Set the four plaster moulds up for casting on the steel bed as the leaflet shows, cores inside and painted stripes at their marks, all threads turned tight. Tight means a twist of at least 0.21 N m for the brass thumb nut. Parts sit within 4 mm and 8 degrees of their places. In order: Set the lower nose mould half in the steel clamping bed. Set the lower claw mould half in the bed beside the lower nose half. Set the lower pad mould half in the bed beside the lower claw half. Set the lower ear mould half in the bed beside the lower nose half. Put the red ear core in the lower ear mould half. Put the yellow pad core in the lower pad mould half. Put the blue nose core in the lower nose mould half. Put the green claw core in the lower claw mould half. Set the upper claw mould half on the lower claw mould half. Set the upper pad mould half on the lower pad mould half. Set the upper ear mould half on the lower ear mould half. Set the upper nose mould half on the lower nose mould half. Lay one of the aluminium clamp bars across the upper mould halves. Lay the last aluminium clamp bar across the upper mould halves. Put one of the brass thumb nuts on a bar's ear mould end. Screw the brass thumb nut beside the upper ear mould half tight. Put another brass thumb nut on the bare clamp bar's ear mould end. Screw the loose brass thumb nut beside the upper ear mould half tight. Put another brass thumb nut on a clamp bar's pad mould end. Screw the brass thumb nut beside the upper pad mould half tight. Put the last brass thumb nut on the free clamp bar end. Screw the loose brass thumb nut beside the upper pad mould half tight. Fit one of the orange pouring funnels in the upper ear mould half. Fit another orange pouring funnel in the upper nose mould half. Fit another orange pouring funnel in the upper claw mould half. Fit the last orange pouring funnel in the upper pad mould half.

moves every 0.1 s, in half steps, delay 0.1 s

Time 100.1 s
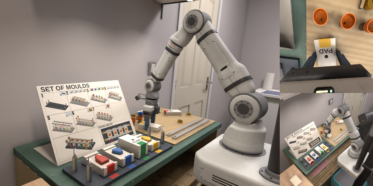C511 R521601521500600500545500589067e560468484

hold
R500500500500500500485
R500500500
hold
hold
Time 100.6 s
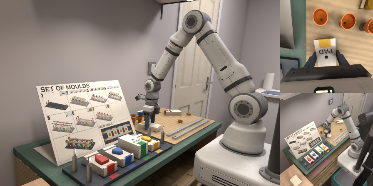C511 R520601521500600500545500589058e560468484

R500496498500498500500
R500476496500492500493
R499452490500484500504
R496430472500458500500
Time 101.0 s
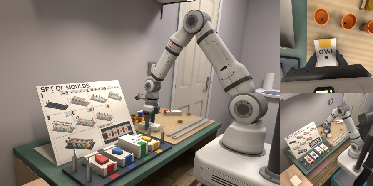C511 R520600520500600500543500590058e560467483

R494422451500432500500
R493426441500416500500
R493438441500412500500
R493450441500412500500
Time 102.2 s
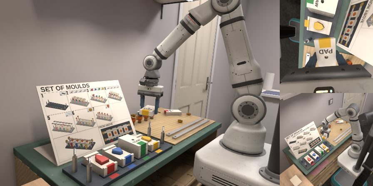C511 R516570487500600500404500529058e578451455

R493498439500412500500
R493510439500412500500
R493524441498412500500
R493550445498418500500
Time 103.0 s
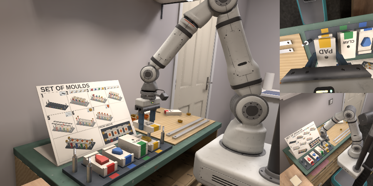C511 R513583464501600500433501425058e570453450

R500520500
hold
hold
hold
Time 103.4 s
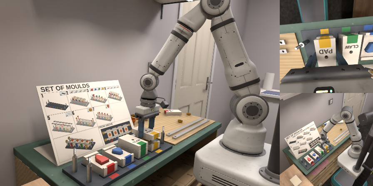C511 R513589464500600500436500423058e565455451

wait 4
R502502500
R502506500
R502508500
R500510500
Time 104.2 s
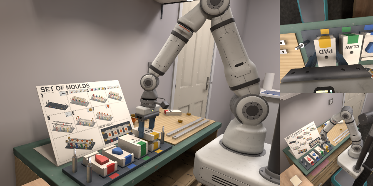C511 R513590464500600500436500423058e565455451

R500512500
R500512500
R500512500
R500510500
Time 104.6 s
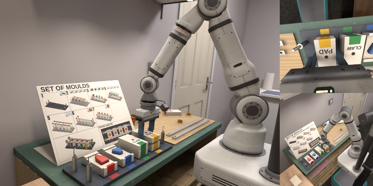C511 R513592464500600500436500423058e563456452

R502510498
R502508498498500498500
hold
hold
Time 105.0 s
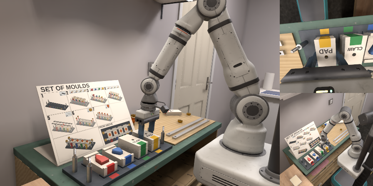C511 R513593464499600501436500423058e562456451

R500494500
R500482500
R500478500
R502482500
R500490500
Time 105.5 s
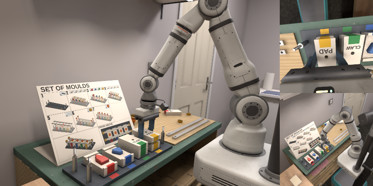C511 R513591464500600500436500423058e564455451

hold
hold
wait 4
R502500498496500496500
R500502498495500494500
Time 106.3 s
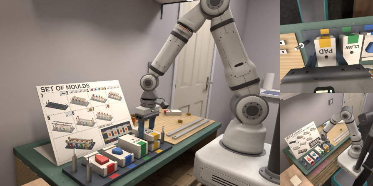C511 R513589464500600500436500423058e565455451

R500504500
hold
R502504500
R500508500
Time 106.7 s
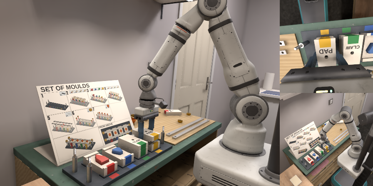C511 R513590464503600498436500423058e563456452

R500512500
R500510500
R500508500
R500508500
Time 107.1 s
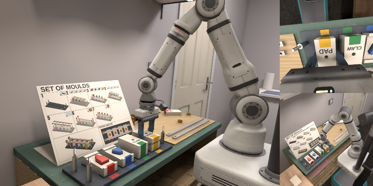C511 R513593464503600498436500423058e561457452

R500506500
hold
hold
R500502500500500500510
R500502500500500500509
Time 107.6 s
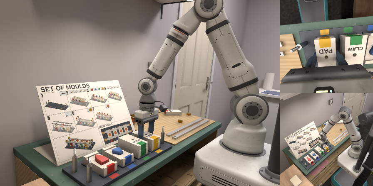C511 R513594464503600498436500423058e560457452

hold
hold
hold
hold
R500488500
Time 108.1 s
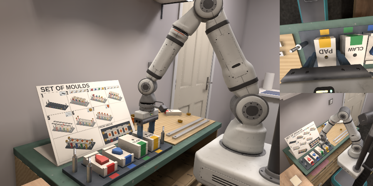C511 R513594464503600498436500423067e560458453

R500466500
R502446502
R504434504500502500500
R512436529500514498500
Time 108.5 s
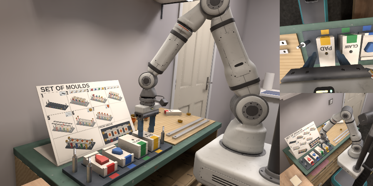C511 R514586464503600498436500423067e565455451

R524448570502534498500
R537464608502550500500
R544478624502556500500
R547490626502560498500
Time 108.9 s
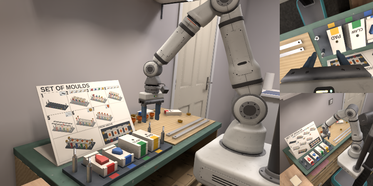C511 R519576480502600497418500443067e576451453

R547498628502562498500
R547502630504562498500
R549506633504562498500
R549508631504560498500
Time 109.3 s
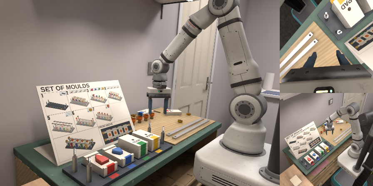C511 R529575506502600498401502483067e578452463

R547512630502560498500
R547512630502562500500
R547514630504562500500
R547516628504562498500
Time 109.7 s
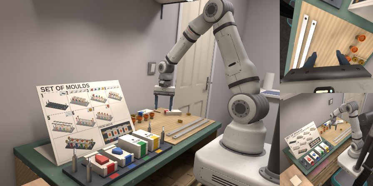C511 R539577533501600498404502527067e579456477

R547520628502562498500
R547522630502560500500
R547524630502560500500
R547524628504560500500
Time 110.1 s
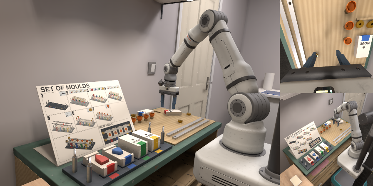C511 R550581560501600498425502566067e580464493

R545528626504562500500
R544532622502558500500
R540536614502554500500
R534536595502546500500
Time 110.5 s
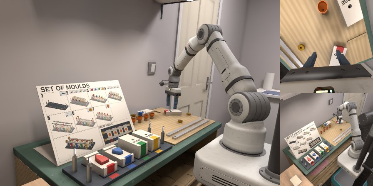C511 R559586585500600499459501591067e582476509

R524532568502532500500
R515526541502520500500
R506518519
R501510506
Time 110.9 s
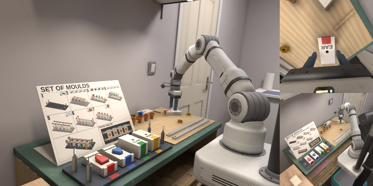C511 R564593598500600500479500598067e584487520

R500504500500500500500
hold
hold
hold
R500498500
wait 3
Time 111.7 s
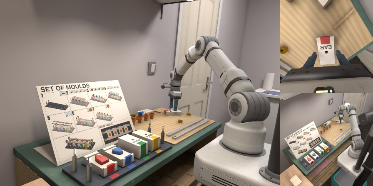C511 R564593598500600500479500598067e584489521

R500516500
R498532500
R498538500
R500532500
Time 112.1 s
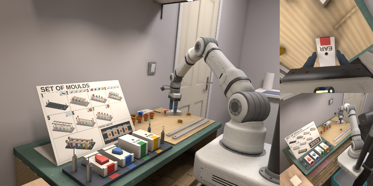C511 R564598598500600499479500598067e584490522

R502518500
R500506500
hold
hold
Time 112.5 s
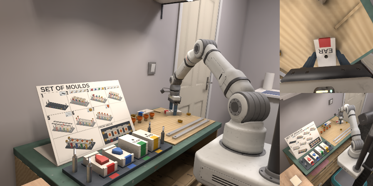C511 R564601598500600500479500598067e583492523

R500500500500500500485
hold
hold
R502498500
hold
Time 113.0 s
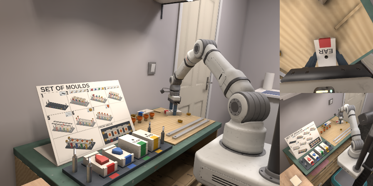C511 R564601598500600500479500598058e583492523

hold
R500494500500500500493
R498476496500498500504
R493452489500496500500
R481430462500486500500
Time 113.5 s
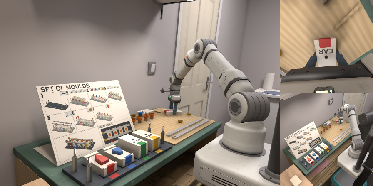C511 R564600598500600499479500598058e584491523

R468420433500476500500
R456424408500470500500
R449438395500464500500
R445456387500460500500
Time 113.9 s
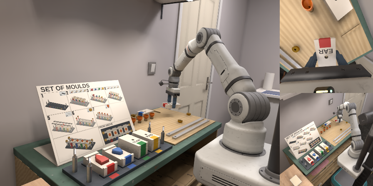C511 R558585586500600500464500593058e582478511

R444464383498460500500
R444470381498460500500
R442476381498458500500
R442480381500458500500
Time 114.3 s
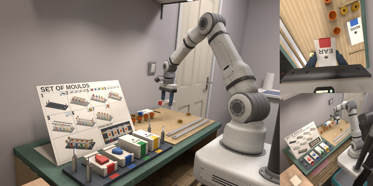C511 R546577562500600500439500580058e579465494

R442484381500458500500
R442486379498458500500
R442488379498458500500
R440492380498458502500
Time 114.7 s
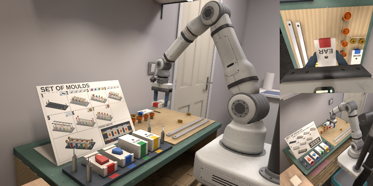C511 R534573538500600500418500558058e577458479

R440494378498458502500
R440496378498458500500
R440496378500458500500
R440500378500458500500
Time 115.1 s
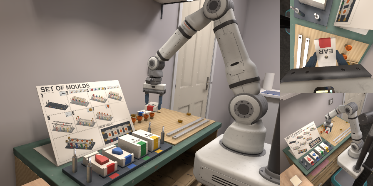C511 R521572513500600500405500530058e575454467

R440502378498458500500
R440504378498458500500
R440504378498458502500
R440506378498458502500
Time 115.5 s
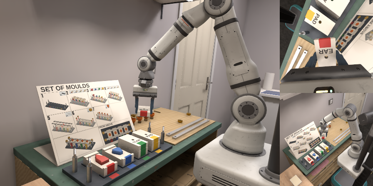C511 R509573488501600500400501501058e571453457

R440508378498458500500
R440512378500458500500
R440514378500458500500
R442516379498458502500
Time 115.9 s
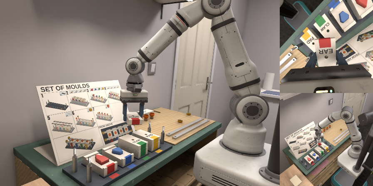C511 R497574463501600501405501470058e565455449

R440518378498458500500
R440522380498460500500
R442526383498460500500
R447532391498462502500
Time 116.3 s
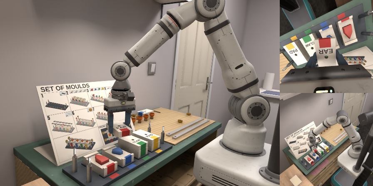C511 R484578438501600500418501443058e555460440

R452536402498466502500
R464536427500474500500
R476534452500484500500
R488524477
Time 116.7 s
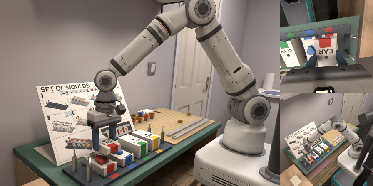C511 R475585418501600500434501425058e545467430

R495514492
R498506498500498500500
R500502500500498500500
hold
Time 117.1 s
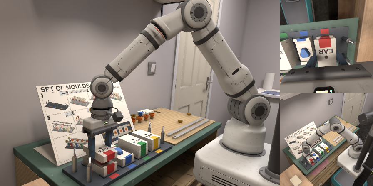C511 R473589415500600500436500423058e542470428

hold
hold
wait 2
R502500498
R502502498
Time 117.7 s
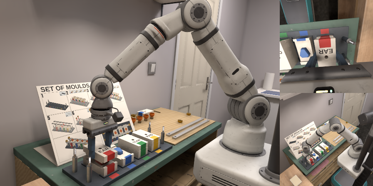C511 R473589415500600500436500423058e542470428

R502506500
R502510500
R502512500
R500512500
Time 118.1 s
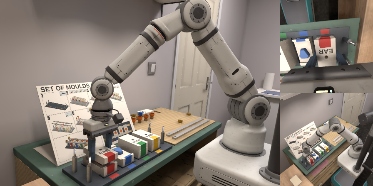C511 R473590415500600500436500423058e541471428

R500510500
R500510500
hold
hold
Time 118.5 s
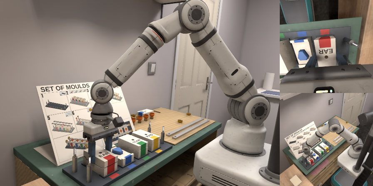C511 R473593415500600500436500423058e540472428

hold
R500500500500500500510
R500500500500500500509
hold
hold
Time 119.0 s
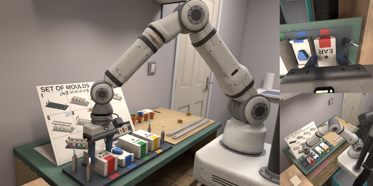C511 R473593415501600500436500423065e540472428

R500488500
R500468500
R502448502
R504436504500502500500
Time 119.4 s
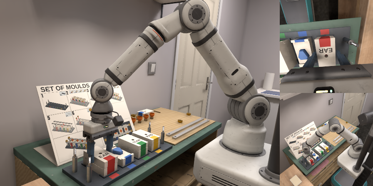C511 R473591415501600500436500423067e541471428

R520438524500508500500
R545446556500516500500
R569460586500524500500
R578472603500530500500
